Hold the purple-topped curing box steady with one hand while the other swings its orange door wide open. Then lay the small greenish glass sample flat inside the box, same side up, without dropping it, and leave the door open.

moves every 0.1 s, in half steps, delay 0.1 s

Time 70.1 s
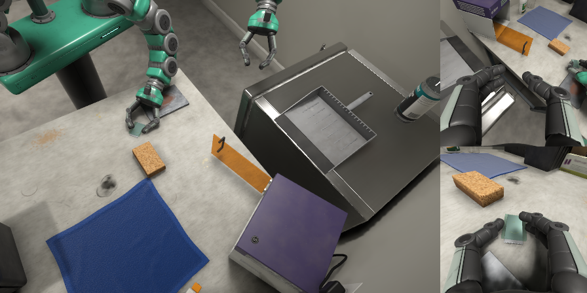C558 R449695385470537412405481525028t500476645i512517644m488527647e443612443 L543641414485562423402500519028t500523646i512478647m488478646e501569488

R497488500
R500482497t500508498i500501500m500488497
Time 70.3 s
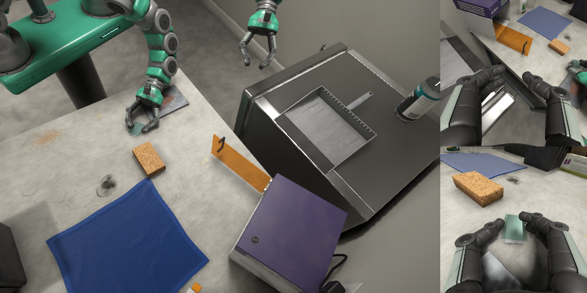C558 R449694385469537412405481525028t500476645i512517644m488527647e443612443 L543641414485562423402500519028t500523646i512478647m488478646e501569488

R504480493500498500500t500504499i500503501m500490497
R515470484500492500500t500503500i500504501m500491498
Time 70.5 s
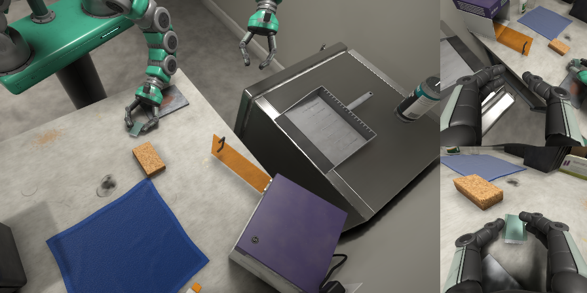C558 R449693384470537412405481525028t500476645i512517644m488527647e443611442 L543641414485562423402500519028t500523646i512478647m488478646e501569488

R530460470500482500500t500504499i500502501m500490498
R549452453500470500500t500506498
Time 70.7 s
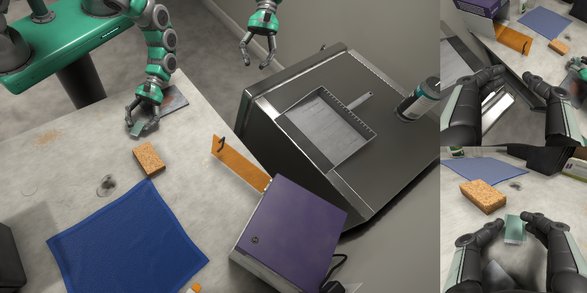C558 R451689382473537411404481521031t500475646i512519645m488527647e442608440 L543641414485562423402500519028t500523646i512478647m488478646e501569488

R565452435500462500500t500508498i500498500m500490498
R575462422500456500500t500509497m500489497
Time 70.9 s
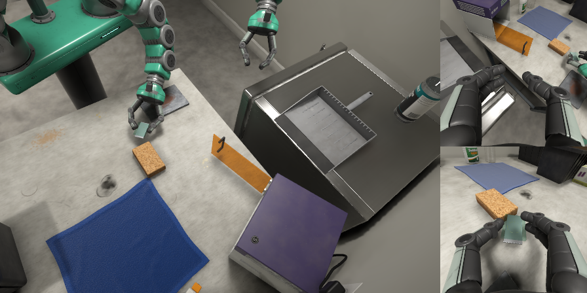C558 R457684377484537409402481509030t500475645i512519645m488527647e440603436 L543641414485562423402500519028t500523646i512478647m488478646e501569488

R583470413500450500500t500510497i500497499m500488497
R589480410500448500500m500487496
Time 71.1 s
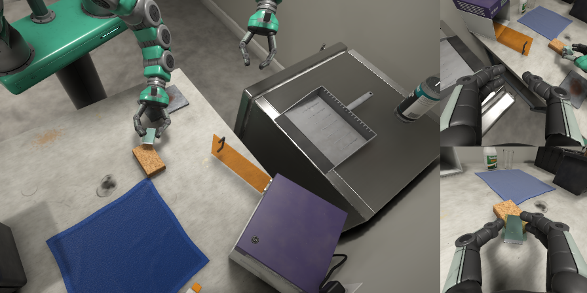C558 R465680368499537407402481494029t500476645i512518645m488527647e439599429 L543641414485562423402500519028t500523646i512478647m488478646e501569488

R589486408500448500500i500498499
R590494406500446500500
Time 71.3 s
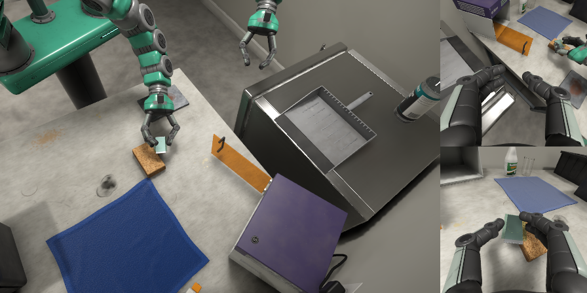C558 R475679359516537408405481476028t500476645i512517645m488527647e437596421 L543641414485562423402500519028t500523646i512478647m488478646e501569488

R590500406501446499500
R591504408501446499500
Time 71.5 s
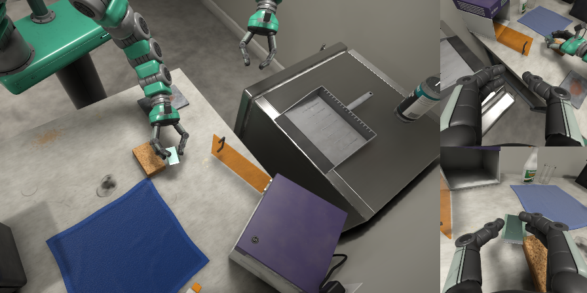C558 R485678349532537413411480459028t500476645i512516644m488527647e436595412 L543641414485562423402500519028t500523646i512478647m488478646e501569488

R591504408501446499500
R591508408500446500500
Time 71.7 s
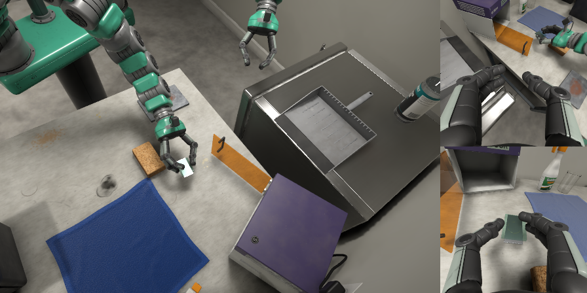C558 R495679340548537420420480443028t500476645i512516644m488527647e435595402 L543641414485562423402500519028t500523646i512478647m488478646e501569488

R591512410500446500500
R584520418503452500500
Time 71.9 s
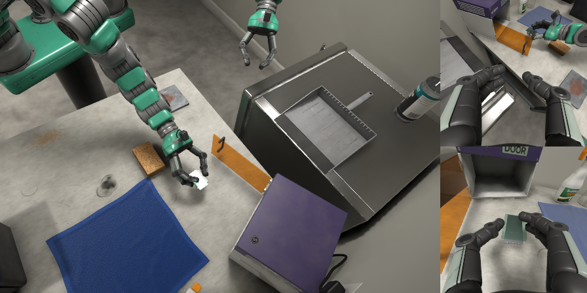C558 R505680331561537430432480430028t500476645i512516644m488527647e434597391 L543641414485562423402500519028t500523646i512478647m488478646e501569488

R577516425501458499500
R562516440500470500500
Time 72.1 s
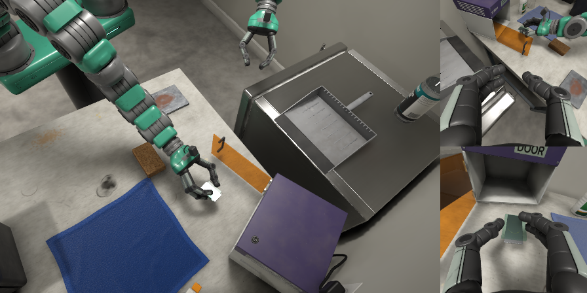C558 R514682323571538441444481420028t500476645i512516644m488527647e433601380 L543641414485562423402500519028t500523646i512478647m488478646e501569488

R548518454500480500500
R534508472
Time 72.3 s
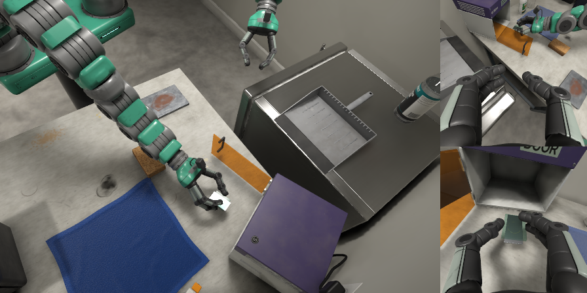C558 R520684317576538448452480415028t500476645i512516644m488527647e433605372 L543641414485562423402500519028t500523646i512478647m488478646e501569488

R518508484
hold
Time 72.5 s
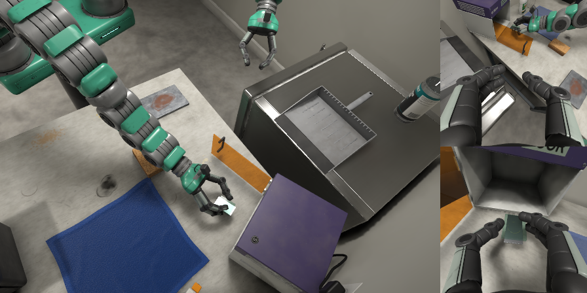C558 R523685315578538450454480413028t500476645i512516644m488527647e434608369 L543641414485562423402500519028t500523646i512478647m488478646e501569488

R503500497
hold
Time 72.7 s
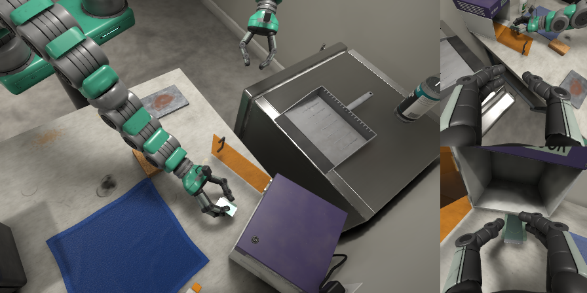C558 R524685314578538450454481413028t500476645i512516644m488527647e435609369 L543641414485562423402500519028t500523646i512478647m488478646e501569488

hold
R508502494
R520506489
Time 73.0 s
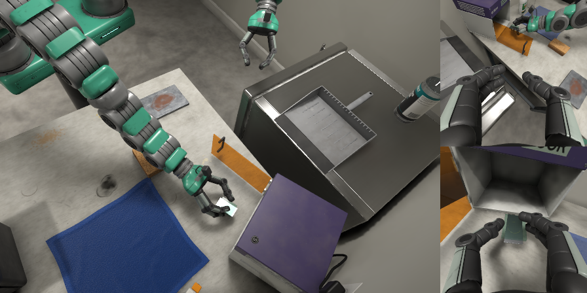C558 R524685314578538450454481413028t500476645i512516644m488527647e435609368 L543641414485562423402500519028t500523646i512478647m488478646e501569488

R535510479
R549512470
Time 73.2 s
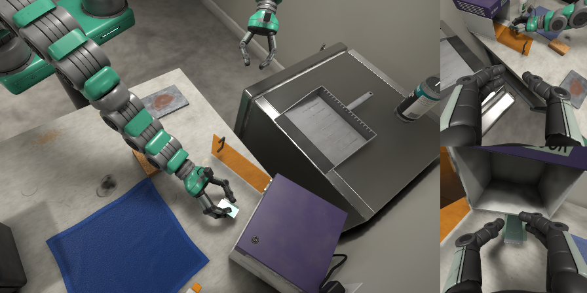C558 R526685313578538450454481413028t500476645i512516644m488527647e436611368 L543641414485562423402500519028t500523646i512478647m488478646e501569488

R558512464
R558518464
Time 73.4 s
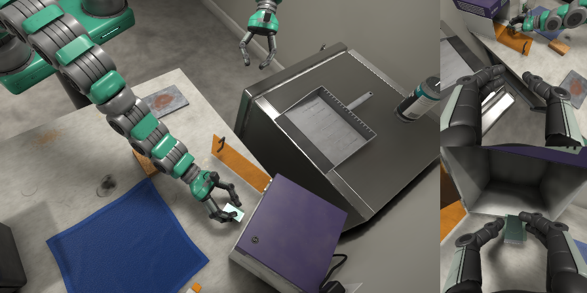C558 R531686310578538450454481413028t500476645i512516644m488527647e439614368 L543641414485562423402500519028t500523646i512478647m488478646e501569488

R555512464
R551512466
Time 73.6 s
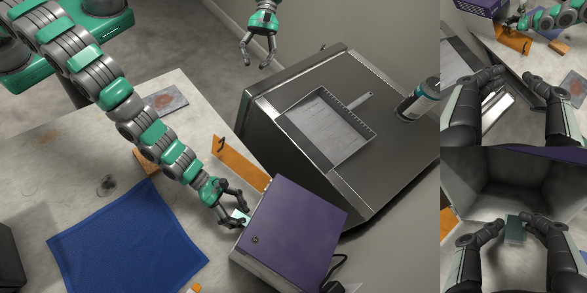C558 R537688306578538450454481413028t500476645i512516644m488527647e443620367 L543641414485562423402500519028t500523646i512478647m488478646e501569488

R549504470
R544510476
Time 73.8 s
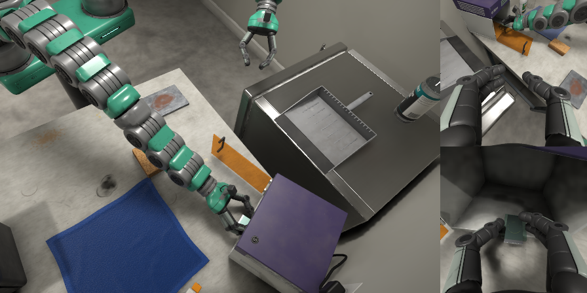C558 R542689302578538450454481413028t500476645i512516644m488527647e446625365 L543641414485562423402500519028t500523646i512478647m488478646e501569488

R538504479
R532510481
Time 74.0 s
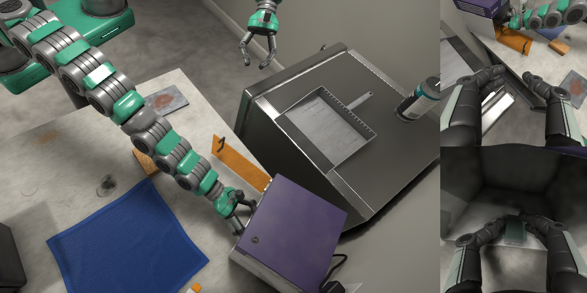C558 R547690299578538450454481413028t500476645i512516644m488527647e448631364 L543641414485562423402500519028t500523646i512478647m488478646e501569488

R523506486
R513510493
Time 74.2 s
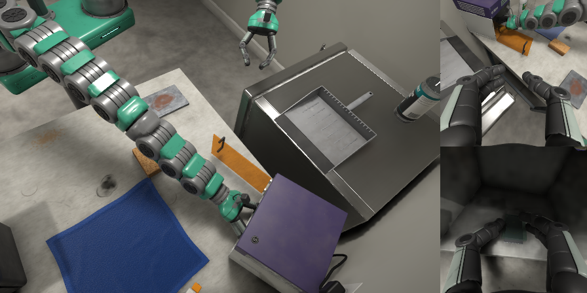C558 R551691297578538450454481413028t500476645i512516644m488527647e449636363 L543641414485562423402500519028t500523646i512478647m488478646e501569488

R508504497
hold
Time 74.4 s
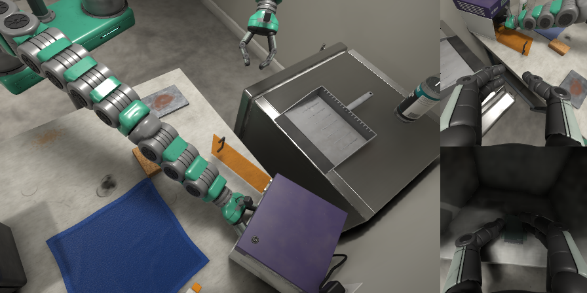C558 R552692297578538450454481413028t500476645i512516644m488527647e449639362 L543641414485562423402500519028t500523646i512478647m488478646e501569488

hold
hold
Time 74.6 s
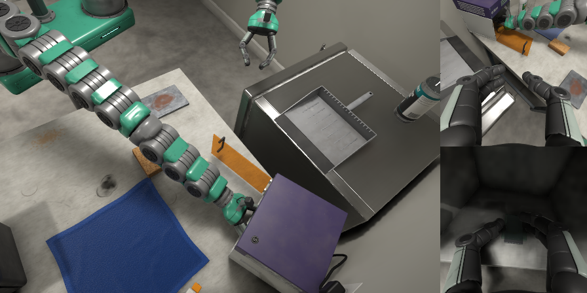C558 R552692296578538450454481413028t500476645i512516644m488527647e449640362 L543641414485562423402500519028t500523646i512478647m488478646e501569488

Rt500505499m500493499
Rt500501500m500499500
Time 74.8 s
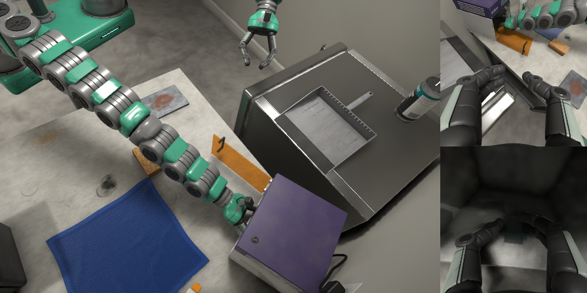C558 R552692296578538450454481413028t500476645i512516644m488527647e449640362 L543641414485562423402500519028t500523646i512478647m488478646e501569488

R500498500t500499500i500501500m500501500
Rt500498500i500502500m500501500
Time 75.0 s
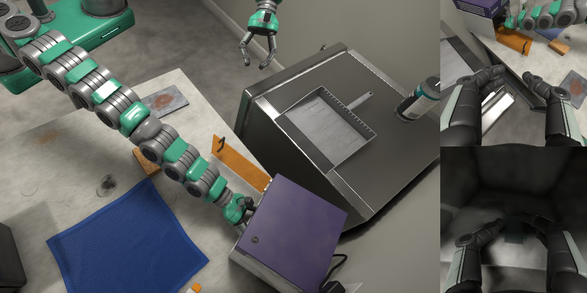C558 R552692296578538450454481413029t500475645i512516644m488528647e449640362 L543641414485562423402500519028t500523646i512478647m488478646e501569488

R500496500t500498499i500503500m500502499
Rt500497499i500504500m500503499
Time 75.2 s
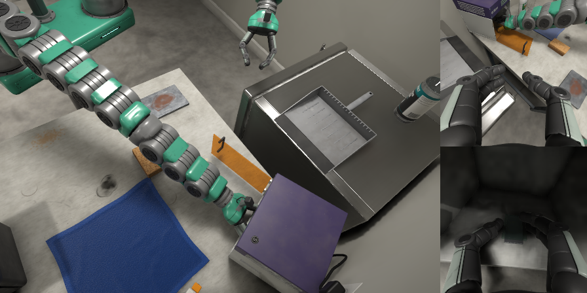C558 R552692296578538450454481413032t500474645i512517644m488529647e449640362 L543641414485562423402500519028t500523646i512478647m488478646e501569488

R500496500t500492500i500513501m500508499
Rt500490501i500516502m500508500
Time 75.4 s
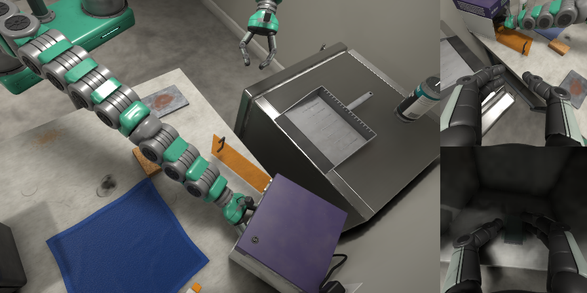C558 R552692296578538450454481413035t500473645i512519644m488530647e449639362 L543641414485562423402500519028t500523646i512478647m488478646e501569488

R496496501i500514502m500505500
R492496506i500509501
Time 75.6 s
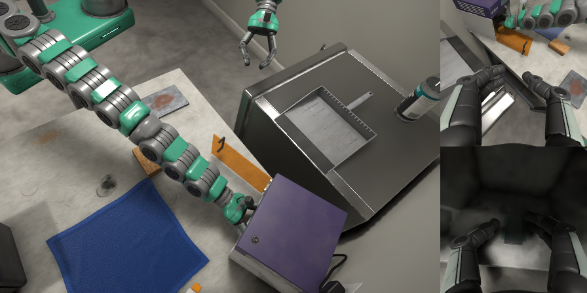C558 R552691296578538450454481413049t500466645i512529646m488536646e449639362 L543641414485562423402500519028t500523646i512478647m488478646e501569488

R477490514
R463486523
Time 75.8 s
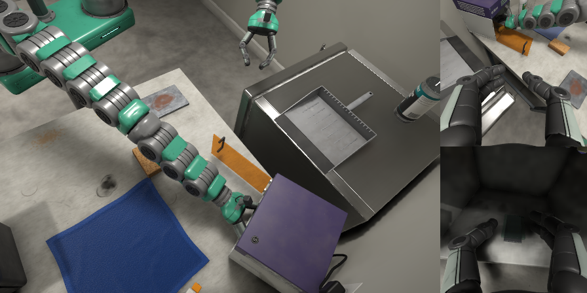C558 R551691297578537450454481413054t500464646i512534646m488536646e449637363 L543641414485562423402500519028t500523646i512478647m488478646e501569488

R445484533
R434476541
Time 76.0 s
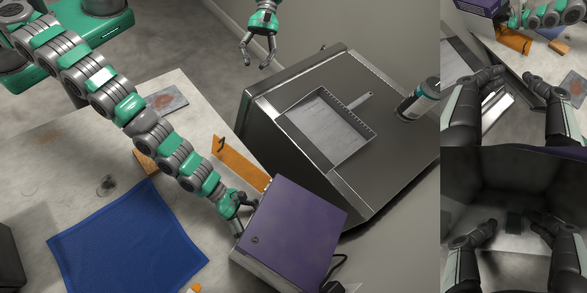C558 R546689300578537450454481413055t500464646i512535646m488536646e448631364 L543641414485562423402500519028t500523646i512478647m488478646e501569488

R425470550
R420464553
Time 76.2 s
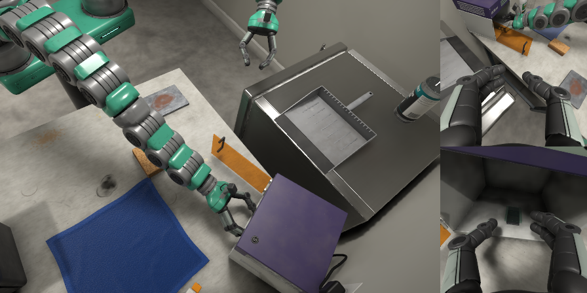C558 R539687305578537450454481413055t500463646i512535646m488536646e445623366 L543641414485562423402500519028t500523646i512478647m488478646e501569488

R420450553e435412512
R420440553
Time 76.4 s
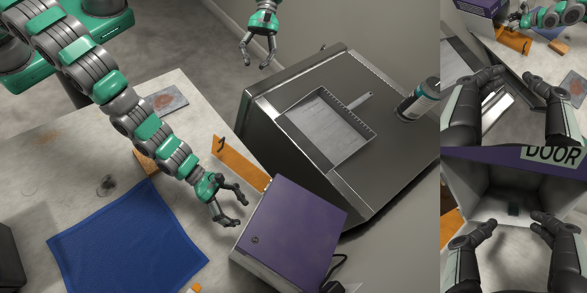C558 R530682310578537450454481414055t500463646i512535646m488536646e440613368 L543641414485562423402500519028t500523646i512478647m488478646e501569488

R425444550
R434446539
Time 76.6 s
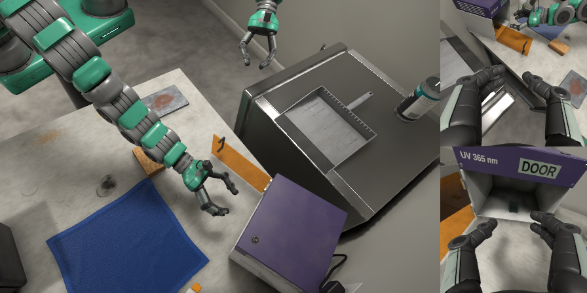C558 R522676316578537450454481414055t500463646i512535646m488536646e432604369 L543641413485562423402500519028t500523646i512478647m488478646e501569488

R451458530
R468468519 L500500500
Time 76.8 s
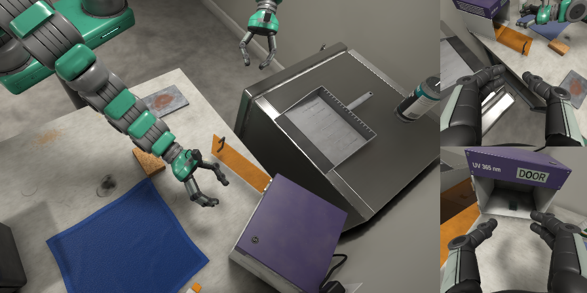C558 R515670320578537450454481414055t500463646i512535646m488536646e426596369 L543641414485562423402500519028t500523646i512478647m488478646e501569488

R482488510
R493494501
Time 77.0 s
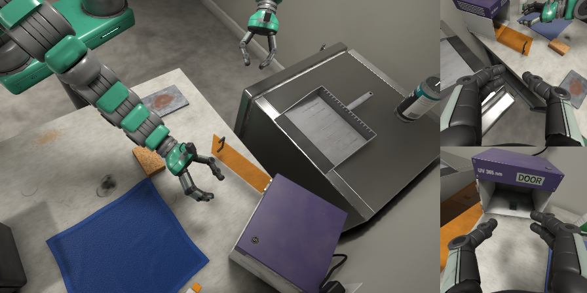C558 R513668322578537450454481413055t500463646i512535646m488536646e422592370 L543641414485562423402500519028t500523646i512478647m488478646e501569488

R499498499500498500500 L500500500
hold
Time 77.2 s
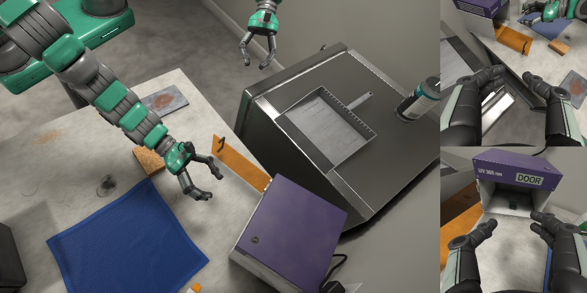C558 R512668322578537450454481413055t500463646i512535646m488536646e421591370 L543641414485562423402500519028t500523646i512478647m488478646e501569488

hold
hold
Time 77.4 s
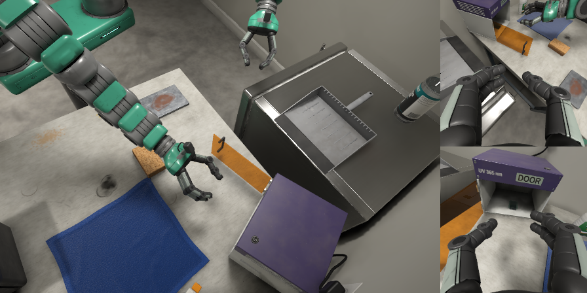C558 R512668322579537451455481413055t500463646i512535646m488536646e421591369 L543641414485562423402500519028t500523646i512478647m488478646e501569488

hold
hold
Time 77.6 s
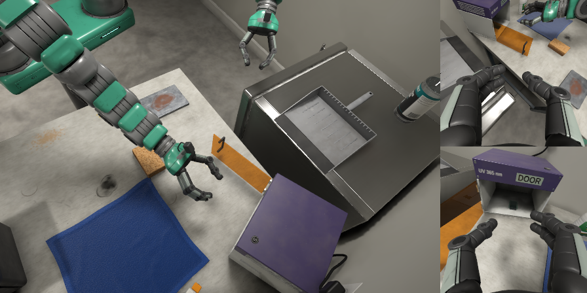C558 R512668322579537451455481413055t500463646i512535646m488536646e421591369 L543641414485562423402500519028t500523646i512478647m488478646e501569488

hold
hold
